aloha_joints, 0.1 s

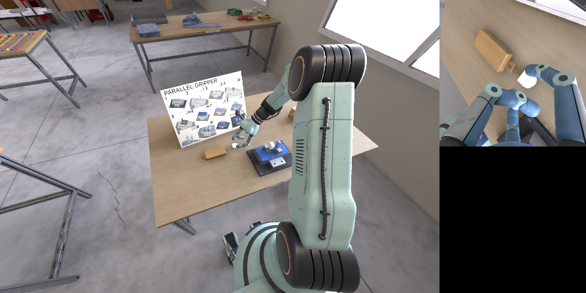R joints 22 38 99 45 64 36, 459 -37 54, -1 64 -76, 2 -76 -64, 43, tips 0 28 102, 27 15 147, -26 15 146. Torso joints 278. Base. Camera 41 186 658, 55 -19 -81, -32 -95 0
[0.389, 0.655, 1.731, 0.784, 1.109, 0.623, 0.30, 0.000, 0.028, 0.102, 0.027, 0.015, 0.147, -0.026, 0.015, 0.146, 0.278, 0.000, 0.000, 0.000]

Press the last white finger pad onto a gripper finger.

[0.389, 0.661, 1.730, 0.786, 1.107, 0.626, 0.30, 0.000, 0.028, 0.103, 0.027, 0.015, 0.147, -0.026, 0.015, 0.146, 0.278, 0.000, 0.000, 0.000]
